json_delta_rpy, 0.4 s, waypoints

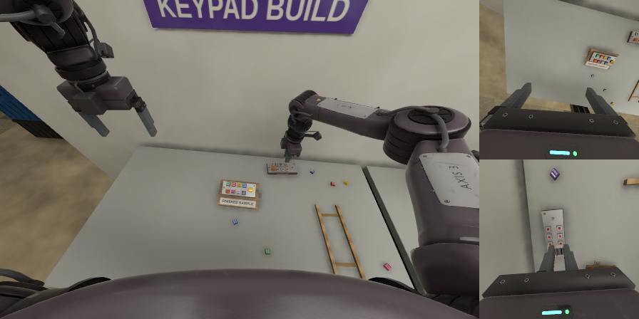R 601 -220 117, 0 0 -100, -100 0 0, 17. L 432 274 432, 0 0 -100, 0 -100 0, 110. Base. Head 0 51. Camera 133 -1 694, 62 0 -78, 0 -100 0

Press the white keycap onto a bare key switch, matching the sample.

{"right": {"position": {"x": -0.8, "y": 1.7, "z": -20.4}, "rotation": {"roll": -0.1, "pitch": 0.0, "yaw": 0.0}, "grip": 0.00}, "left": {"position": {"x": -0.4, "y": 1.8, "z": -0.2}, "rotation": {"roll": -0.1, "pitch": 0.0, "yaw": 0.0}}}
